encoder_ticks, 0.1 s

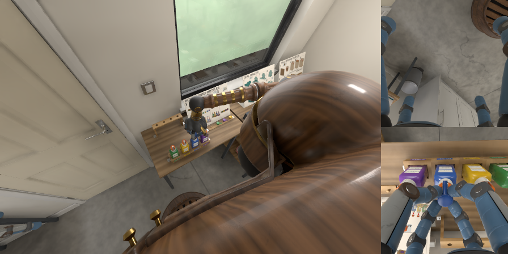R joints 77 79 -116 133 64 -79 22, 445 -326 998, 0 0 -100, 78 63 0, 22, tips 0 -19 179, 21 0 179, 0 23 179, -21 0 179. L joints -75 -66 103 137 82 -115 117, 366 515 1194, 0 0 -100, 0 -100 0, 195, tips 0 110 179, 110 0 179, 0 -110 179, -110 0 179. Torso joints 500. Base. Head -35 55. Camera 92 -40 1733, 47 -33 -82, -57 -82 0
2927,2951,730,3559,2779,1149,2293,22,0,-19,179,21,0,179,0,23,179,-21,0,179,1197,1296,3215,3606,2978,734,3382,195,0,110,179,110,0,179,0,-110,179,-110,0,179,500,0,0,2048,1652,2676

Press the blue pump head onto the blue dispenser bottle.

2926,2944,719,3550,2769,1155,2289,7,0,-7,173,3,-2,170,1,6,170,-5,0,171,1195,1295,3215,3606,2978,734,3383,195,0,110,179,110,0,179,0,-110,179,-110,0,179,499,0,0,2048,1652,2676
